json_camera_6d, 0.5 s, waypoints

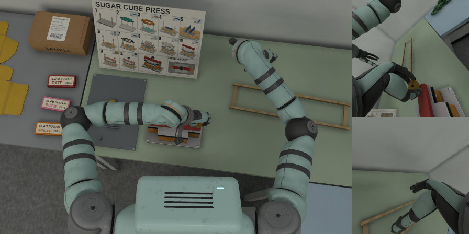R 300 -193 1143, 0 29 96, 92 -38 12, 81, tips 12 -11 103, 20 89 104, 6 90 105. L 80 25 1120, 0 30 96, -95 30 -9, 20, tips 12 -23 104, 21 -55 105, 5 -56 105. Base. Camera 1234, 0 -29 -96
{"right": {"position": [0.300, -0.193, 1.143], "rotation": [-0.400, -0.876, 0.269, 0.917, -0.383, 0.117], "gripper": 0.081, "thumb": [0.012, -0.011, 0.103], "index": [0.020, 0.089, 0.104], "middle": [0.006, 0.090, 0.105]}, "left": {"position": [0.080, 0.025, 1.120], "rotation": [0.313, 0.907, -0.281, -0.950, 0.299, -0.092], "gripper": 0.020, "thumb": [0.012, -0.023, 0.104], "index": [0.021, -0.055, 0.105], "middle": [0.005, -0.056, 0.105]}, "base": [0.000, 0.000, 0.000]}

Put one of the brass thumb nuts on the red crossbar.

{"right": {"position": [0.300, -0.193, 1.143], "rotation": [-0.401, -0.875, 0.271, 0.916, -0.384, 0.116], "gripper": 0.081, "thumb": [0.013, -0.010, 0.104], "index": [0.020, 0.089, 0.104], "middle": [0.005, 0.089, 0.105]}, "left": {"position": [0.079, 0.026, 1.121], "rotation": [0.305, 0.913, -0.270, -0.952, 0.296, -0.077], "gripper": 0.005, "thumb": [0.013, -0.036, 0.100], "index": [0.019, -0.049, 0.103], "middle": [0.005, -0.048, 0.102]}, "base": [0.000, 0.000, 0.000]}
